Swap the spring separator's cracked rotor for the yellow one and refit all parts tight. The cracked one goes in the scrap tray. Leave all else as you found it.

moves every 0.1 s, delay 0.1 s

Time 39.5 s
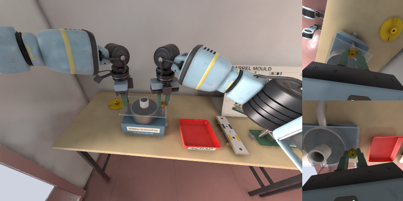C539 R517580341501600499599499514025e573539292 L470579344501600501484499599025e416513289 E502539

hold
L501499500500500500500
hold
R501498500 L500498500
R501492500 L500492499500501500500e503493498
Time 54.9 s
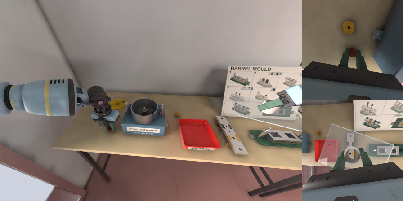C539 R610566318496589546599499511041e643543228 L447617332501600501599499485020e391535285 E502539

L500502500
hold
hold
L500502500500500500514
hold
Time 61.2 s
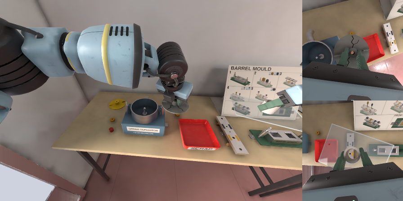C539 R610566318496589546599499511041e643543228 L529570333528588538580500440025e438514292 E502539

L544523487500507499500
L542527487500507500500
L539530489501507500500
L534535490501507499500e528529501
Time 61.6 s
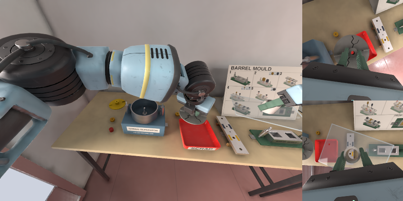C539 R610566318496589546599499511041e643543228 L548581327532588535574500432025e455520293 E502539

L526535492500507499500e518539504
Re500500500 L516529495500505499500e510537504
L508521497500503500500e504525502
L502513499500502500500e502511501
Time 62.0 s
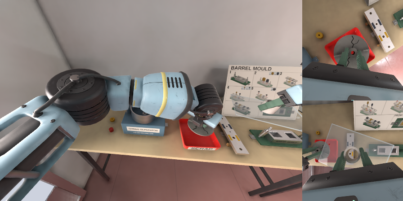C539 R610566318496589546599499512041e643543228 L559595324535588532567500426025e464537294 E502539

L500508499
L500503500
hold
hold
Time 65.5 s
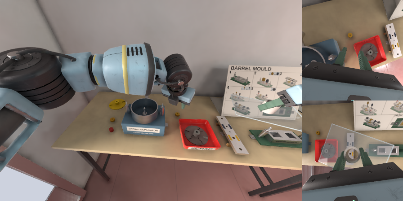C539 R610566318496589546599499512041e643543228 L527576341525589538583500445037e438524296 E502539

L453491525499493500500
L453494524500493500500
L452497524500492501500
L452500525500492501500
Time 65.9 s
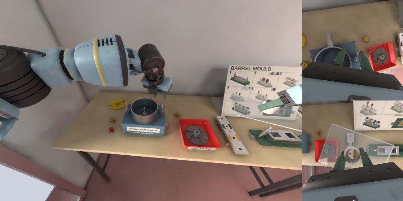C539 R610566318496589546599499512041e643543228 L509573350521589539588499453040e428524296 E502539

L453502525500492500500
L452504525500492500500e476502495
L453505525501492500500
L453507525501492500500
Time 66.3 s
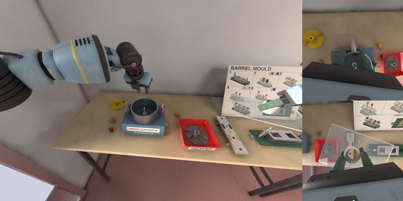C539 R610566318496589546599499512041e643543228 L488573361516590541593500464040e416526294 E502539

L453510524500492501500
L454513524500492500500
L455516523501492500500
L456519523501492500500
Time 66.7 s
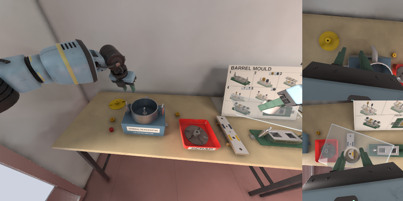C539 R610566318496589546599499511041e643543228 L465578373511589544597500477040e407531292 E502539

L458522522501492500500
L460528520502492500500
L465532518502492500500
L474533513501493500500e499515501
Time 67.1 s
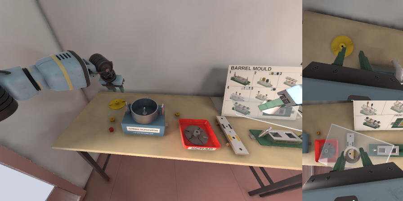C539 R610566318496589546599499511041e643543228 L449587382506589546599500488040e404536292 E502539

L483531509501495500500e501511501
L492522505501497500500e501510501
Re500498499 L497513501501498500500e500507501
L499506500
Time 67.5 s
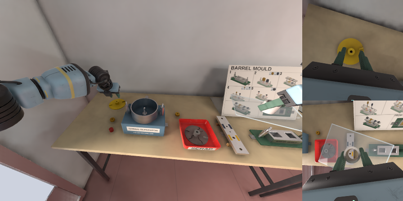C539 R610566318496589546599499511041e643543228 L440600386502588547600500496040e404542292 E502539

L499506500500499500500
hold
hold
hold
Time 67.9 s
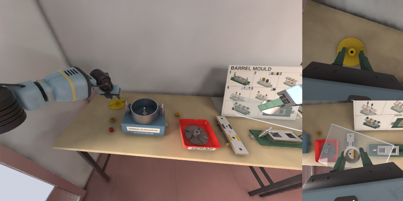C539 R610566318496589546599499511041e643543228 L440603386502588548600500497040e404543293 E502539

hold
L500508501
L500516501
L500519501
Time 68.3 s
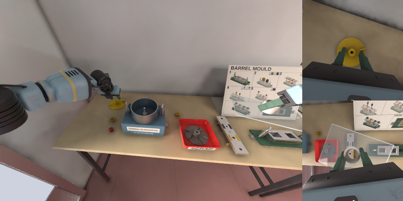C539 R610566318496589546599499511041e643543228 L440606387502588548600500497040e405545293 E502539

L500517500
L500515500
L500512500
L500507499
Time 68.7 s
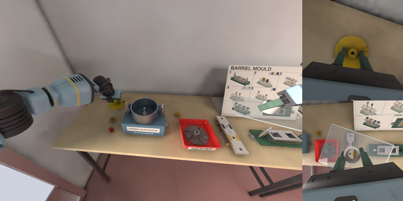C539 R610566318496589546599499511041e643543228 L440613387501588548600500497040e406548293 E502539

hold
hold
L500499500500500500460
hold
hold
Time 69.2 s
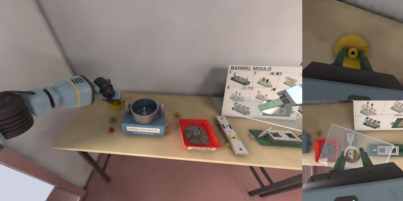C539 R610566318496589546599499511041e643543228 L440613387501588548600500497039e405549293 E502539

hold
hold
hold
L501490500
L503479498500501500500
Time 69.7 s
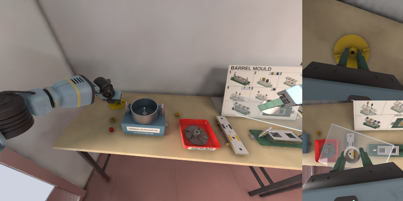C539 R610566318496589546599499511041e643543228 L440613387501588548600500497025e405548293 E502539

L510468492500503500500
L517462485500505500500
L523459481500506500500
L526461478500506500500e494475495
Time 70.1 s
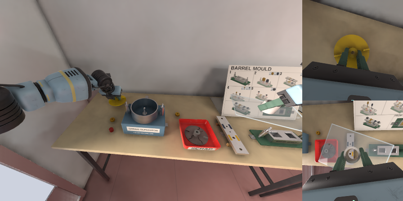C539 R610566318496589546599499512041e643543228 L446598382504588548600500492025e402540291 E502539

L528464477500506500500
L529465476500506500500
L530466475499506500500
L531467474499507500500
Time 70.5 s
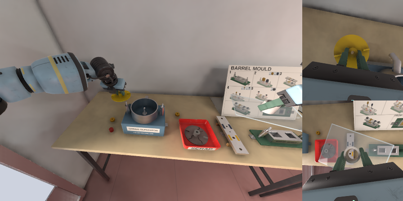C539 R610566318496589546599499511041e643543228 L456585373508587548599500484025e401532290 E502539

L532469473500507500500
L532471473500506500500
L534473472500506500500e511480499
L536478470500506500500
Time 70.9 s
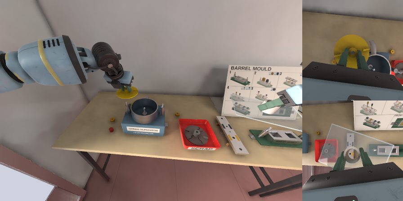C539 R610566318496589546599499511041e643543228 L470571361512588547597500474025e403525289 E502539

L537487469500506500500
L537497469499506500500
L530514475500506500500
L520529483500506500500
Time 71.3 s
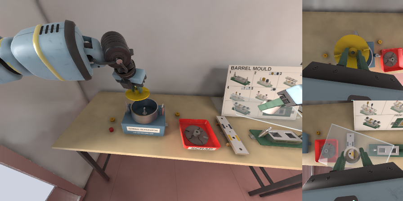C539 R610566318496589546599499511041e643543228 L488565346517588545594501465025e409519290 E502539

L510532491500504499500
L503526497500502499500
L500519499e500507502
L500513500e500503501
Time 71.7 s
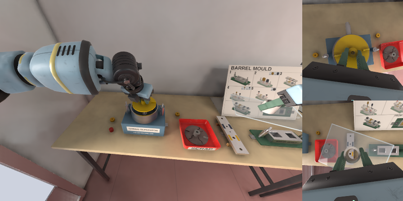C539 R610566318496589546599499512041e643543228 L492577343519588544592500460025e410524292 E502539

L500506500
hold
hold
hold
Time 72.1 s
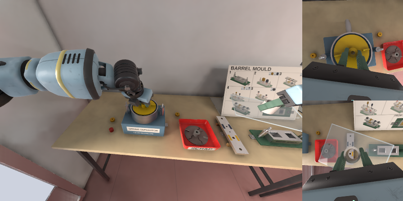C539 R610566318496589546599499511041e643543228 L492581343519588544592500460025e410525292 E502539

L500501499
L500502498
L500504498
L500505500
L500506500
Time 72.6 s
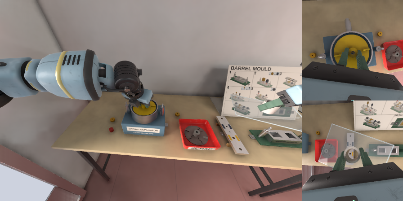C539 R610566318496589546599499511041e643543228 L492582343519588544592500460025e410526292 E502539

L500505500
hold
hold
L500500500
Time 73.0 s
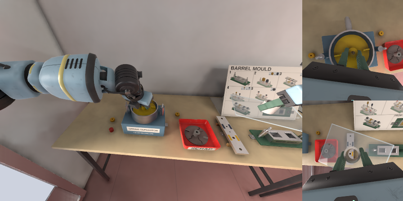C539 R610566318496589546599499511041e643543228 L492584343519588544592500460025e410527292 E502539

hold
L500501500
L500505500
L500511499
L500515499
L500515500
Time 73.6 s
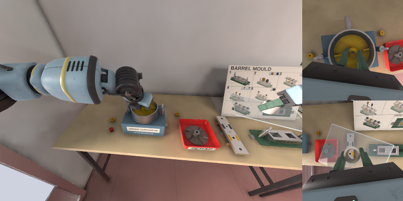C539 R610566318496589546599499511041e643543228 L492586343519588544592500460025e410528293 E502539

L500512500
L500509500
L500505500
L499502499
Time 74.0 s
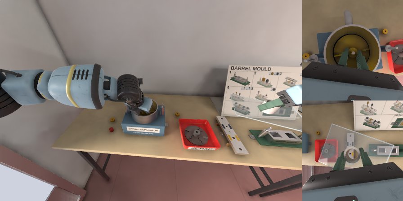C539 R610566318496589546599499511041e643543228 L492592343519588544592500460025e410531294 E502539

hold
hold
L500502500499500501512
hold
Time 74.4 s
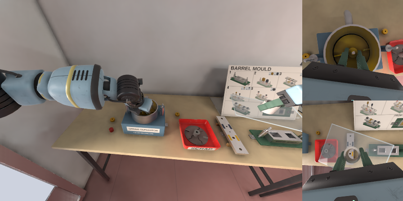C539 R610566318496589546599499511041e643543228 L492592343519587544592500460026e410531294 E502539

L500501500
hold
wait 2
L500492500
L500482500
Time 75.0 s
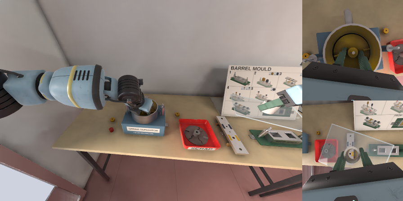C539 R610566318496589546599499511041e643543228 L492592343519588544592501460037e410531294 E502539

L499474500e500483496
L498469500498499500500
L493462498495498501500
L486460496492496502500
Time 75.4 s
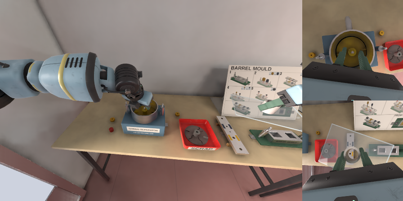C539 R610566318496589546599499511041e643543228 L492582343518588543592500460037e410525292 E502539

L471475493490495502500
L458495490489495502500
L453514489489495502500
L456527490490495503500
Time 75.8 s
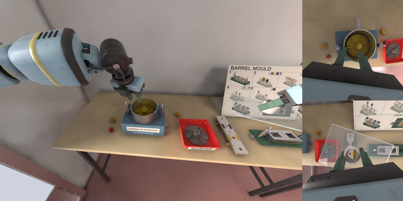C539 R610566318496588546599499512041e643543228 L480571340514594532594497467037e403521288 E502539

L460534490490495503500e478513492
L462537490490494503500e480513492
L464539490490494503500
L466540491490495504500
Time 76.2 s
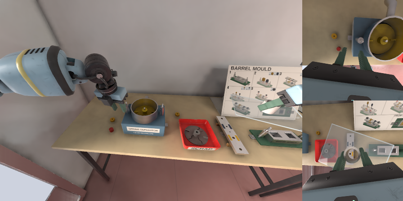C539 R610566318496588546599499511041e643543228 L462585335508598518597497475037e393527284 E502539

L470538493491495504500
L476535493492495503500
L485527495494497502500
L492517498497498502500
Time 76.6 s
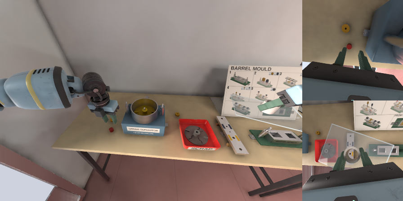C539 R610566318496589546599499511041e643543228 L448603332502600503599499484037e388537283 E502539

L497507499499499501500
hold
L500500500
hold
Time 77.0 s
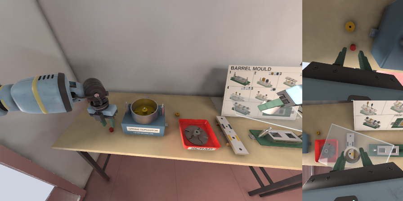C539 R610566318496589546599499511041e643543228 L447607331501600501599499485037e388537283 E502539

L500501500
L501508499
L501515499
L500517500
L500516500e502505502
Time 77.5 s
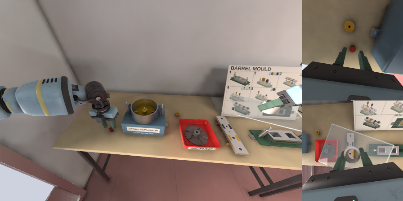C539 R610566318496589546599499511041e643543228 L447611331501600501599500485037e388539283 E502539

L500514499e501503501
L500510500e501504501
L500506500e501503501
Le500500500
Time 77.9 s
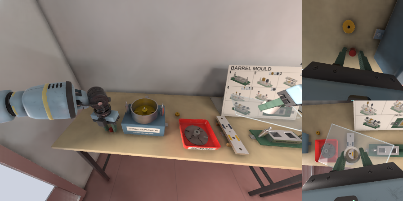C539 R610566318496589546599499511041e643543228 L447616331501600501599500485037e389541284 E502539

hold
L500499500500500500463
hold
hold
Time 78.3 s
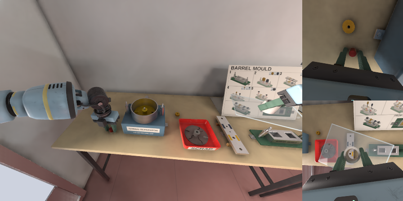C539 R610566318496588546599499511041e643543228 L447616331501600501599500485026e389541284 E502539

hold
hold
hold
L500490500500501500500
L501477501
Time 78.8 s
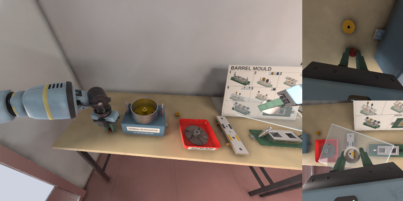C539 R610566318496589546599499511041e643543228 L447616331501600501599500485020e389541284 E502539

L506464502500503500500
L512457503500504500500
L519454505500505500500
L524455506499505501500e520477508
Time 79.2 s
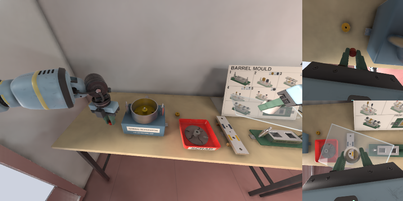C539 R610566318496589546599499511041e643543228 L450599332501600502598499480020e389535284 E502539

L528457507499505501500e526476510
L532460509500505500500
L536463509500505500500
L538467510500505500500
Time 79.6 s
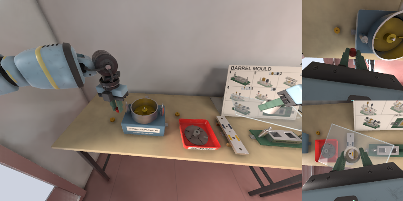C539 R610566318496589546599499511041e643543228 L463581335500600501596500472020e400526288 E502539

L542472511501505500500
L544480511500505500500
L544495511500505500500
L540511510500505499500
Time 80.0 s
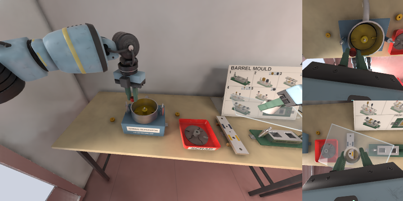C539 R610566318496589546599499511041e643543228 L482570340500600501594500465020e418521293 E502539

L526524506501504499500
L511527503501503500500
L502523500
L500516500
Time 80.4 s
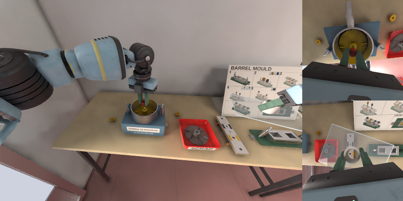C539 R610566318496589546599499512041e643543228 L492580342500600501592500460020e429526296 E502539

L500508500
hold
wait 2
L500501499
L501502499
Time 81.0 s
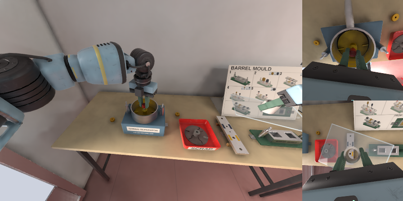C539 R610566318496589546599499511041e643543228 L492583342500600501592500460020e429528297 E502539

L500504499
L500506500
L500506500
L500505500
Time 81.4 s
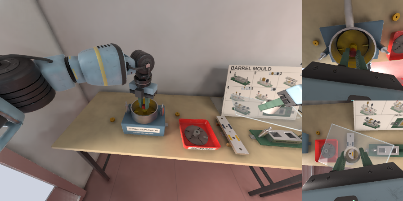C539 R610566318496589546599499511041e643543228 L492585342500600501592500460020e429529297 E502539

L500503500
hold
hold
L500502500
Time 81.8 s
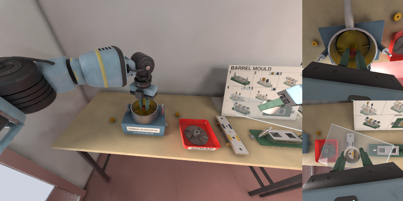C539 R610566318496589546599499511041e643543228 L492586342500600501592500460020e429529297 E502539

L500504499
L500505499
L500505500
L500506500
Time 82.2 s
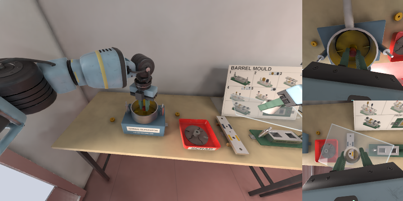C539 R610566318496588546599499511041e643543228 L492587342500600502592500460020e429530297 E502539

L500508500e499500499
L500510500
L500511499
L500512499
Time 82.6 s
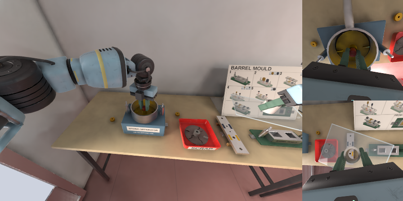C539 R610565318496588546599499511041e643543228 L492587342501600502592500460020e429529297 E502539

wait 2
L500509499
L500506499
L500503499
L500500499
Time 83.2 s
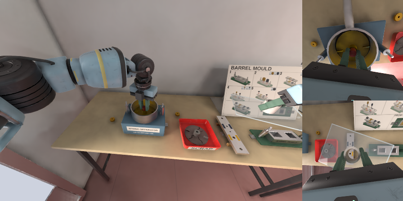C539 R610565318496589546599499511041e643543228 L492587342501600502592500460020e429529297 E502539

L500498499
L500497499
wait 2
L500497499500500500514
hold
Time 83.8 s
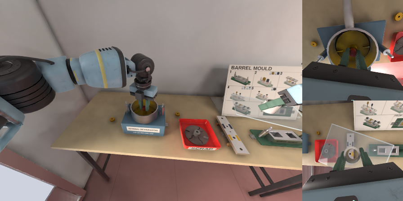C539 R610565318496589546599499511041e643542228 L492587342501600502592500460020e429529297 E502539

hold
hold
hold
hold
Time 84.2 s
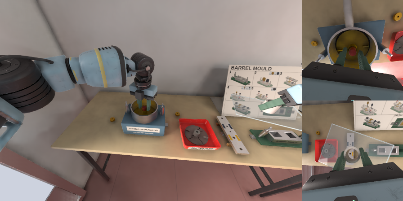C539 R610565318496589546599499512041e643542228 L492586342501600502592500460034e429529297 E502539

L500500500
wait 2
R488499502500499500500 L500491500
R475498505500498500500 L499480500500499500500
R462497508500497500500 L496468501500493500500
